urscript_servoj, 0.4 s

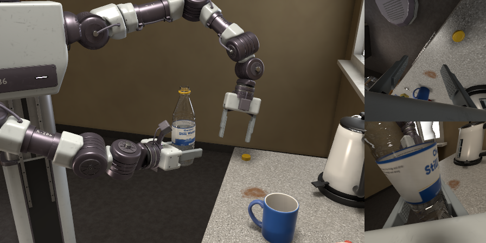R joints 68 -13 -110 64 4 23 -109, 393 386 148, -25 95 -21, 97 26 0, 57. L joints -3 106 -38 87 -39 36 68, 319 592 110, 16 -31 -94, 45 87 -21, 79. Torso joints 856. Camera 1110 -28 554, -82 44 -37, 47 88 0
servoj([1.1909, -0.2244, -1.9186, 1.1118, 0.0677, 0.3999, -1.9094]) # right
rq_move(116) # right
servoj([-0.0495, 1.8499, -0.6686, 1.5181, -0.6729, 0.6226, 1.1866]) # left
rq_move(62) # left
set_torso([0.856])

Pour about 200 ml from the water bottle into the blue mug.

servoj([1.1924, -0.2232, -1.9184, 1.1153, 0.0674, 0.3975, -1.9087]) # right
rq_move(121) # right
servoj([0.3043, 1.8589, -0.9677, 1.6376, -0.3793, 0.9466, 1.0012]) # left
rq_move(28) # left
